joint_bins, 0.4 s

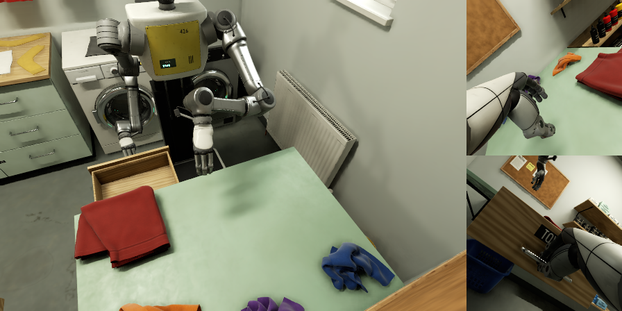R joints -50 -1 -1 88 -19 44 17, 198 -313 675, 71 0 -71, 71 0 71, 0, tips 18 46 133, 25 56 135, 6 54 135, -11 60 130. L joints 53 19 -57 112 17 -94 65, 613 -65 1023, 14 -4 -99, -96 25 -14, 59, tips 12 -13 134, 25 -88 135, 7 -89 135, -11 -89 131. Torso joints 780. Base. Camera 1185 -223 1748, -59 29 -75, 40 92 5

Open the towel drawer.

122 129 128 125 130 137 126 0 127 128 129 128 128 128 128 128 128 128 128 128 128 128 128 128 128 128 128 146 128 128 128 128 128 128 128 128 128 128 128 128 128 128 128 128
